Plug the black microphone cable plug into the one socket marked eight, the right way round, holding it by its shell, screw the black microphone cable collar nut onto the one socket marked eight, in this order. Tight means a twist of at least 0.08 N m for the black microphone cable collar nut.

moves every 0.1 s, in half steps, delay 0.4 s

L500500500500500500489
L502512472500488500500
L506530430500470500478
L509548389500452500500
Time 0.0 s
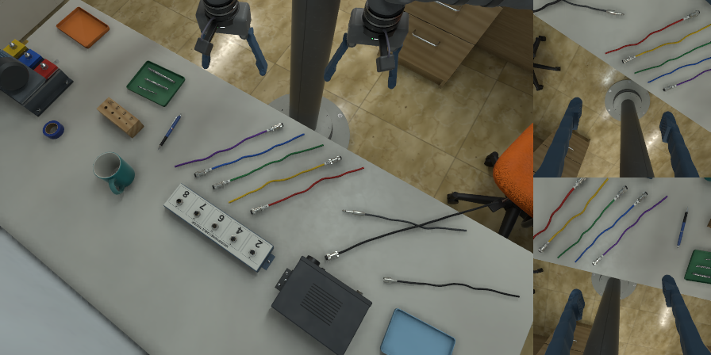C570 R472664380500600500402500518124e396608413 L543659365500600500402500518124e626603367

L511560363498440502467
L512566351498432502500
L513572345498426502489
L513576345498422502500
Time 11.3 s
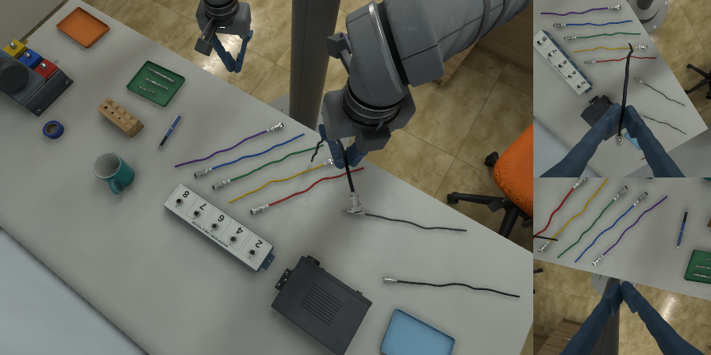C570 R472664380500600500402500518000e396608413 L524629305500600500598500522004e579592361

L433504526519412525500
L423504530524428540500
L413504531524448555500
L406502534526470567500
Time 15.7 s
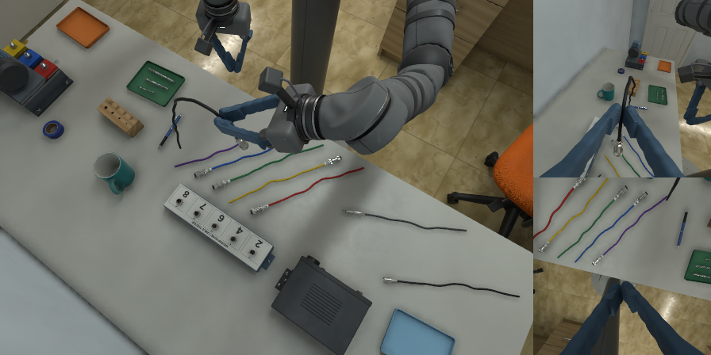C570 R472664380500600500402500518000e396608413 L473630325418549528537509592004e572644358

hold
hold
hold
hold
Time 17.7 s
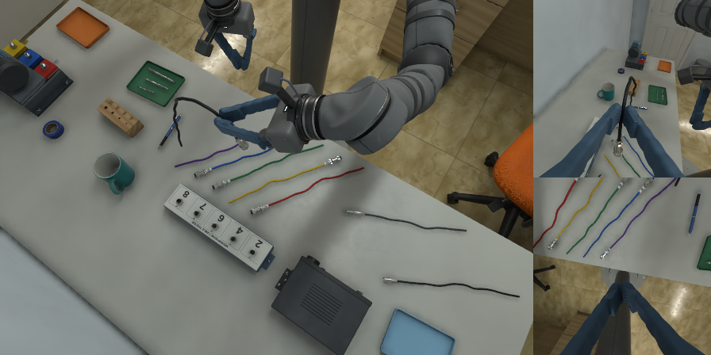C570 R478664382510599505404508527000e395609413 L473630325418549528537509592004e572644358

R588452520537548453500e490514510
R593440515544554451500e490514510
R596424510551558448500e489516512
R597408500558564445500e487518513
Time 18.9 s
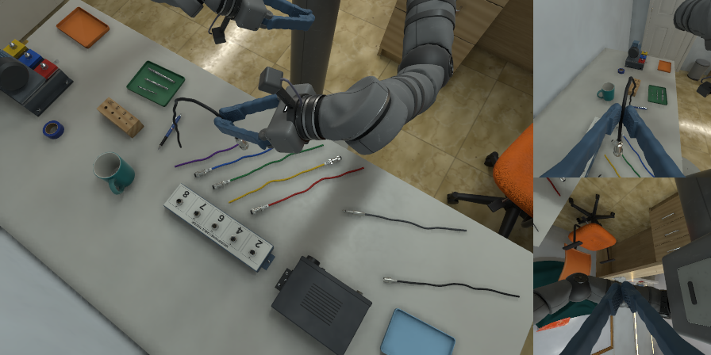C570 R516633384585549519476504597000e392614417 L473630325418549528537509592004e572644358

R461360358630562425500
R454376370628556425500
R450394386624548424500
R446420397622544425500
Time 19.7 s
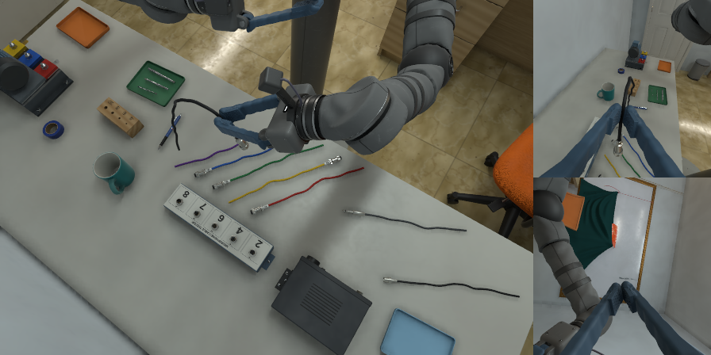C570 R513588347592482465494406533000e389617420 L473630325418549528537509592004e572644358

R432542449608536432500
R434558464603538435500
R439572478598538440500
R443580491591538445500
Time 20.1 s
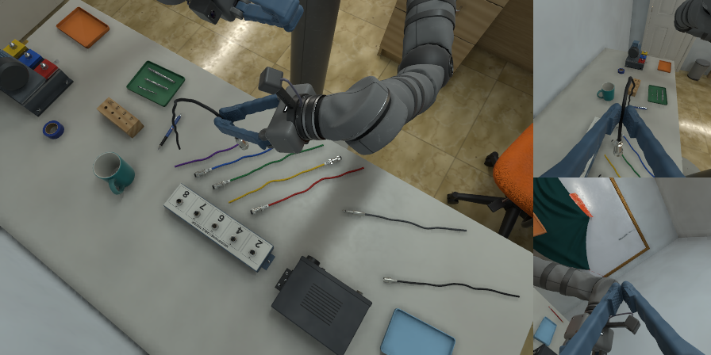C570 R503584333574482435457413475000e388617422 L473630325418549528537509592004e572644358

R446584504585538450500
R447586515578538456500e499488506
R451584524572538461500e499490504
R454578531565536468500e500492502
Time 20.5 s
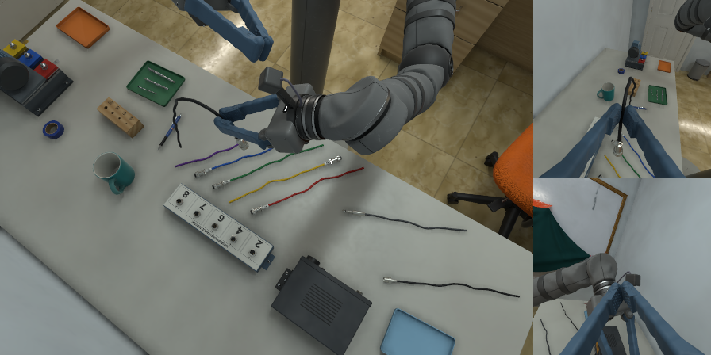C570 R493593327556501417425457449000e388617423 L473630325418549528537509592004e572644358

R459572538558536472500e500492502
R460566540550534477500e500492502
R464560539545530482500e500492502
R469552538538528486500e500492500
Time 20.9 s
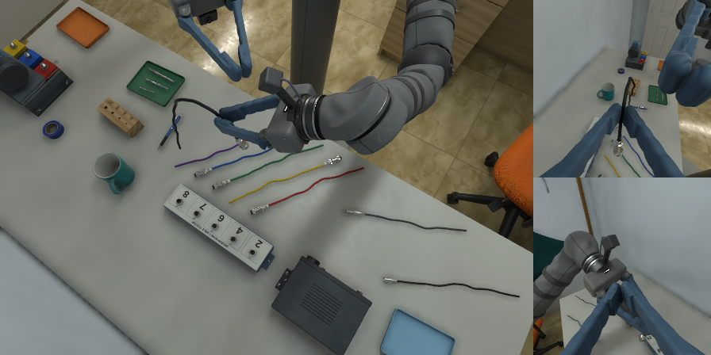C570 R485605329543522412411494455000e387615424 L473630325418549528537509592004e572644358

R472544535533524489500e500492500
R476536532528520492500e500494500
R480530526522518493500e500496500
R485522521517514496500e500496498
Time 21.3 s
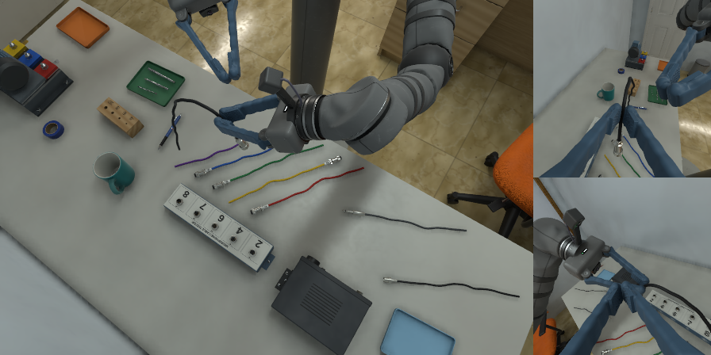C570 R478617336531544416405520476000e387615425 L473630325418549528537509592004e572644358

R491516514511510496500
R494508509
hold
hold
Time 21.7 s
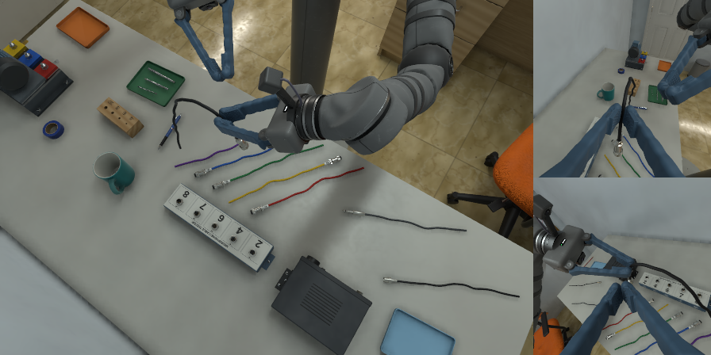C570 R475622341524555420404528491000e387614425 L473630325418549528537509592004e572644358

hold
hold
hold
hold
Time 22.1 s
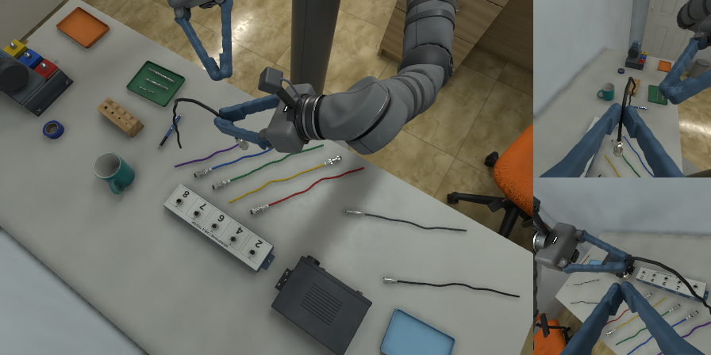C570 R474624342522557421405529495000e387614425 L473630325418549528537509592004e572644358

R506522483500500500512
R512544466500500500524
R517564451
R518570447500500500536
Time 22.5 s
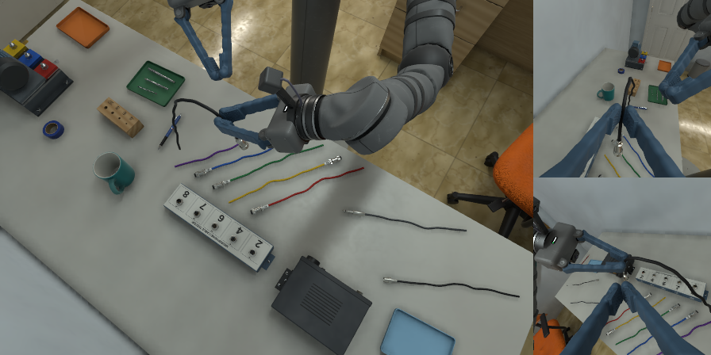C570 R473624342522557421405529495000e387614425 L473630325418549528537509592004e572644358

R518572447
R518570449
R515552462
hold
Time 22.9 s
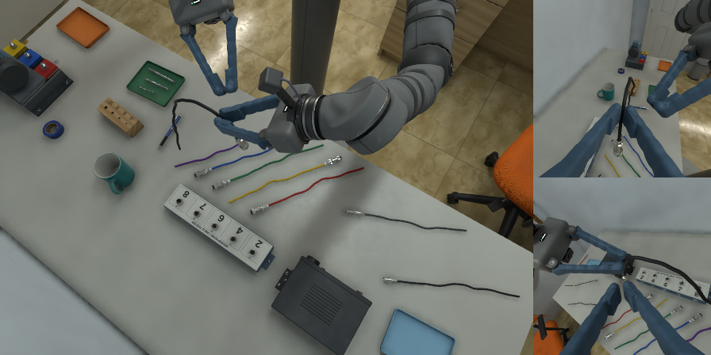C570 R475630337522558421405529495015e388617422 L473630325418549528537509592004e572644358

hold
hold
hold
hold
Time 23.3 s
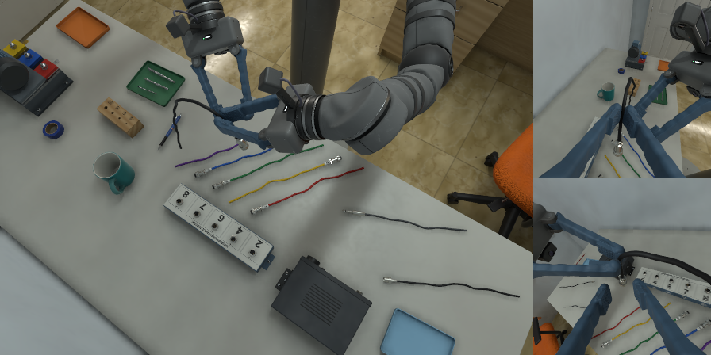C570 R478640329522558421405529495036e391624417 L472630324418549528537509592004e572644358

R501510480501504494496
R503518460502508490492
R505522450502508490500
R506520454
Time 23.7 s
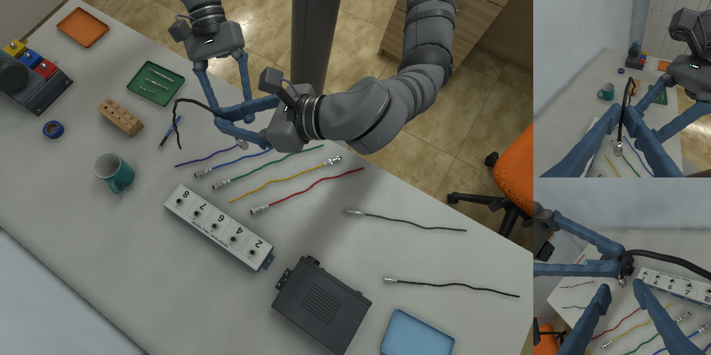C570 R478641329522558421405529495036e391624416 L473630325418549528537509592004e572644358

R505514470499504496500
hold
hold
R500500500500500500472
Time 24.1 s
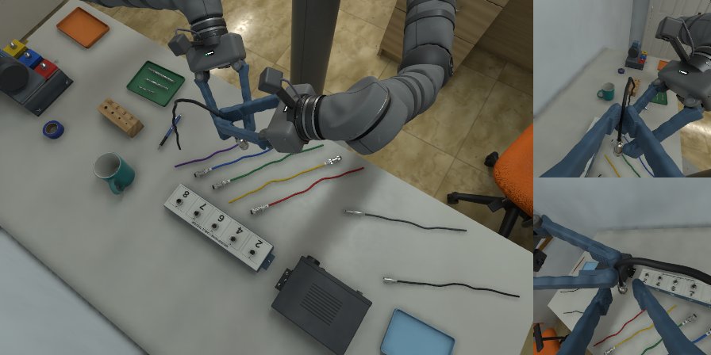C570 R479643323522558421406533498028e393626414 L473630325418549528537509592004e572644358

R500500500
hold
hold
hold
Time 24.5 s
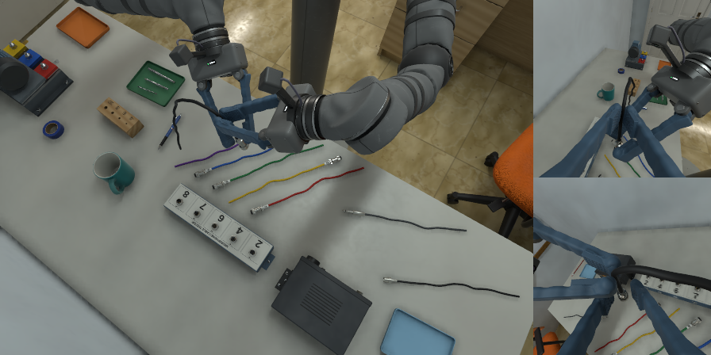C570 R479645320521557421406535499023e394628412 L473630325418549528537509592004e572644358

hold
L500500500500500500526
hold
hold
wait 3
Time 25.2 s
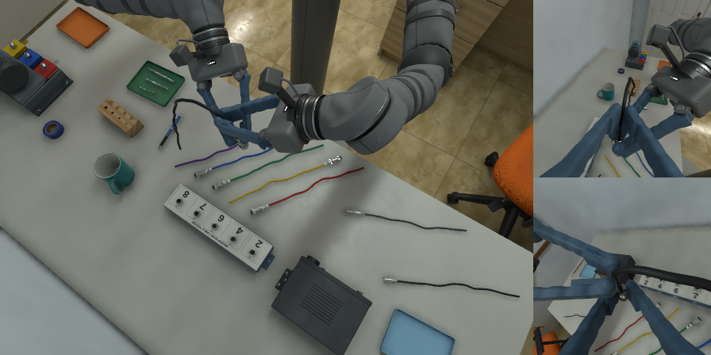C570 R479645320521557421406534499013e395628412 L473630325418549528537509592004e572644358

L517490496
L547472484
R479498495500490500500 L571462475
R440490484502472502500 L579464469500498498500
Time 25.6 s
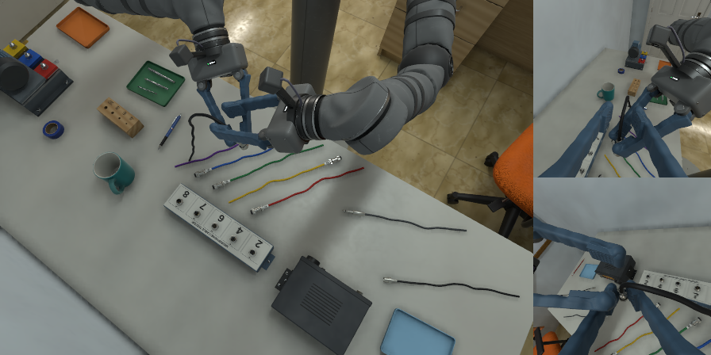C570 R479645321522557421406534499013e395628412 L473630325418549528537509592030e572644358

R401484475502456502500 L561490469
R376476468500446502500 L531530472498496498500
R368472466498442502500 L504570472497496495500
R364468465498442502500 L483596474497494495500
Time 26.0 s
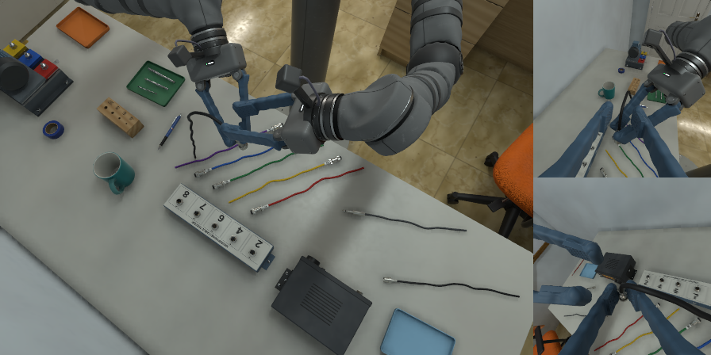C570 R478645320523557421406534497013e394628413 L480626322418549528537509593030e575642357

R364466467496442501500 L471610473495494495500e483552512
R366468467496442501500 L467616474495494495500
R371472471496442501500 L465618475495494495500
R379478472497444503500 L467616476495494493500
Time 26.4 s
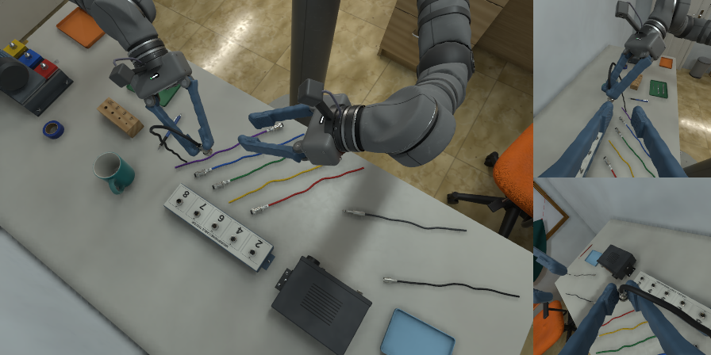C570 R459642315543559432410533471013e386629424 L485631317418551526535509593030e580641357

R392494477497452503500 L467616476495492493500
R412518482499462506500 L467616476495492495500
R435550487501476506500 L467618476495492495500
R459582491502492509500 L465618475495494495500
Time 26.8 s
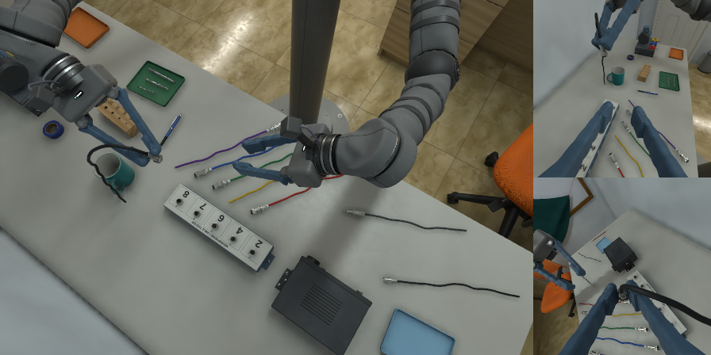C570 R437638310562559448423532445013e387629423 L479649313419554522533511594030e578649359

R479608495502504509500 L465618475495494495500
R492624500502512509500 L465618474495492495500e457528519
R498630502503516507500 L470602479495492495500e459524517
R502632502503518507500 L481568485
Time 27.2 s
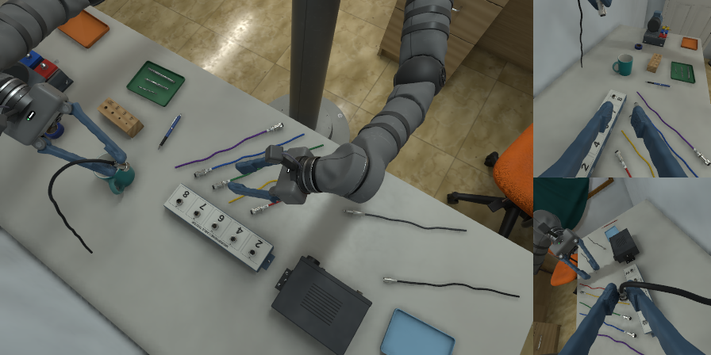C570 R424641307570560461435530430013e395627411 L474667309420557518529512595030e574656361

R503630503502518509500
R503626503500522510500e479548547
R505618503499526512500
R507608506499532514500
